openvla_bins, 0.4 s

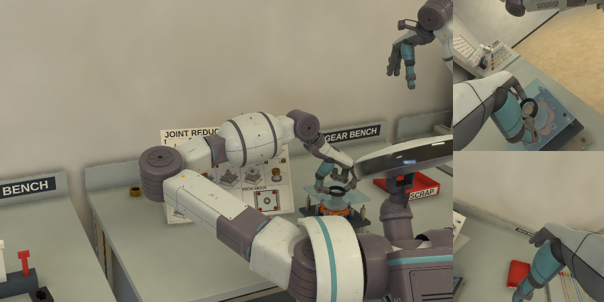R 540 -228 1834, -2 92 40, -14 -40 91, 119, tips 21 -13 152, 30 130 154, 6 130 155. L 335 126 1817, 0 92 39, -97 10 -23, 29, tips 24 -25 134, 24 -92 136, 9 -56 78. Base. Camera 959, 2 -92 -39

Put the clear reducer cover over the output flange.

128 128 128 128 128 128 255 128 128 128 128 128 128 128 128 128 127 138 132 128 128 128 29 128 128 128 128 128 128 128 128 128 128 128 128
